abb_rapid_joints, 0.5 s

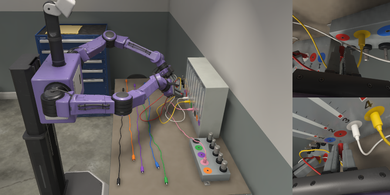R joints 88 5 86 66 -117 -50 -71, 696 118 949, 71 39 -59, -2 -82 -57, 12. L joints 114 46 48 77 -40 -34 -18, 704 265 939, 57 -39 -72, 58 82 1, 12. Torso joints 701. Base. Camera 382 -1207 1684, 8 87 -50, 100 -8 2
T_ROB_R: MoveAbsJ [87.5,4.8,85.8,65.7,-116.9,-49.7,-70.9], vmax, fine, tool0;
T_ROB_R: g_MoveTo 12.4;
T_ROB_L: MoveAbsJ [114.3,45.7,47.7,77.4,-40.1,-34.1,-17.7], vmax, fine, tool0;
T_ROB_L: g_MoveTo 12.4;
Set_torso [700.7];
Set_base [0.0,0.0,0.0];

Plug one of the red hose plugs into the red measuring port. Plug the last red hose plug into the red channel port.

T_ROB_R: MoveAbsJ [87.1,4.9,85.4,64.9,-117.6,-47.3,-72.5], vmax, fine, tool0;
T_ROB_R: g_MoveTo 0.1;
T_ROB_L: MoveAbsJ [112.8,46.0,48.7,76.9,-39.5,-32.9,-19.1], vmax, fine, tool0;
T_ROB_L: g_MoveTo 0.4;
Set_base [0.2,0.0,0.0];
